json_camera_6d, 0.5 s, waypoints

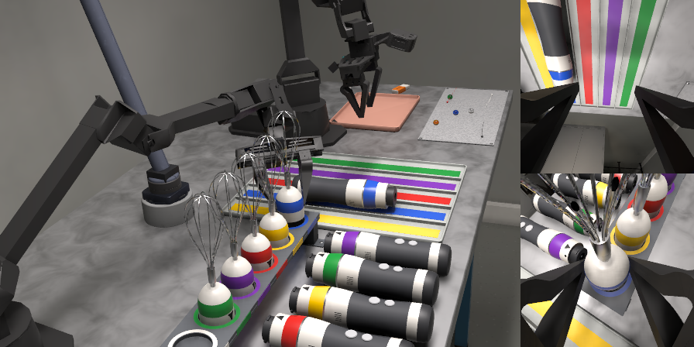R 49 47 1086, 17 93 -32, -98 16 -8, 46. L 210 -132 1272, 22 92 34, 39 -40 83, 66. Camera 588, -8 -91 -41
{"right": {"position": [0.049, 0.047, 1.086], "rotation": [0.022, -0.329, -0.944, -0.984, 0.157, -0.078], "gripper": 0.046}, "left": {"position": [0.210, -0.132, 1.272], "rotation": [-0.896, 0.050, 0.442, 0.388, -0.398, 0.831], "gripper": 0.066}}

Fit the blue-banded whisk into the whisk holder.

{"right": {"position": [0.048, 0.053, 1.090], "rotation": [0.022, -0.329, -0.944, -0.984, 0.157, -0.078], "gripper": 0.041}, "left": {"position": [0.210, -0.132, 1.271], "rotation": [-0.895, 0.051, 0.444, 0.390, -0.397, 0.831], "gripper": 0.065}}
